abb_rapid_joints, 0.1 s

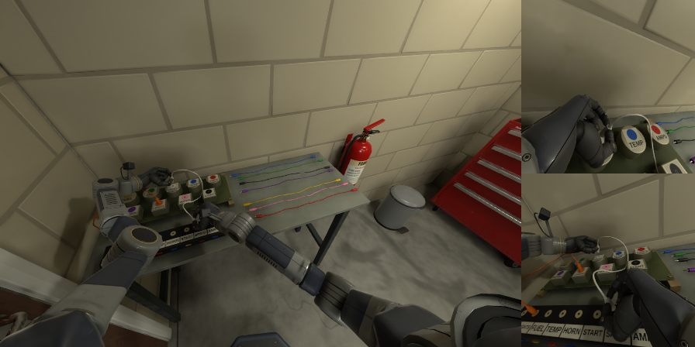R joints -7 30 -46 78 18 -35 66, 503 212 70, -3 80 -60, 99 8 6, 1, tips 17 34 106, 19 57 108, 7 44 65, -10 41 58, -21 40 52. L joints 18 61 44 31 26 -71 -21, 712 332 96, 21 -78 -58, -97 -25 -3, 1, tips 17 -34 106, 18 -57 108, 6 -44 64, -10 -42 58, -22 -41 53. Torso joints 607. Base. Camera 118 -5 626, 75 -6 -66, -8 -100 0
T_ROB_R: MoveAbsJ [-6.8,29.9,-45.6,77.9,18.3,-35.0,66.0], vmax, fine, tool0;
T_ROB_R: g_MoveTo 0.9;
T_ROB_R: Set_thumb [17.4,34.2,106.1];
T_ROB_R: Set_index [19.0,56.7,107.6];
T_ROB_R: Set_middle [6.8,43.6,64.7];
T_ROB_R: Set_ring [-10.3,41.2,57.7];
T_ROB_R: Set_little [-21.5,40.4,52.3];
T_ROB_L: MoveAbsJ [17.9,60.7,43.9,31.0,26.1,-70.8,-21.3], vmax, fine, tool0;
T_ROB_L: g_MoveTo 1.0;
T_ROB_L: Set_thumb [17.1,-34.4,106.5];
T_ROB_L: Set_index [18.5,-56.7,108.0];
T_ROB_L: Set_middle [6.2,-44.2,64.1];
T_ROB_L: Set_ring [-9.6,-41.5,57.6];
T_ROB_L: Set_little [-21.5,-40.8,52.6];
Set_torso [606.8];
Set_base [0.0,0.0,0.0];

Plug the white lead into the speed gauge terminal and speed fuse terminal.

T_ROB_R: MoveAbsJ [-6.7,29.9,-45.6,77.9,18.3,-35.0,66.0], vmax, fine, tool0;
T_ROB_R: g_MoveTo 0.0;
T_ROB_R: Set_thumb [18.2,36.6,105.0];
T_ROB_R: Set_index [19.5,53.2,106.0];
T_ROB_R: Set_middle [6.7,43.7,64.6];
T_ROB_R: Set_ring [-10.5,41.4,57.6];
T_ROB_R: Set_little [-21.1,40.4,52.2];
T_ROB_L: MoveAbsJ [17.8,60.7,43.9,31.1,26.1,-70.8,-21.2], vmax, fine, tool0;
T_ROB_L: g_MoveTo 0.0;
T_ROB_L: Set_thumb [17.7,-38.4,104.9];
T_ROB_L: Set_index [18.9,-52.9,106.3];
T_ROB_L: Set_middle [6.2,-43.7,64.5];
T_ROB_L: Set_ring [-9.8,-41.0,58.0];
T_ROB_L: Set_little [-21.1,-40.4,53.1];
Set_base [0.0,-0.2,0.0];
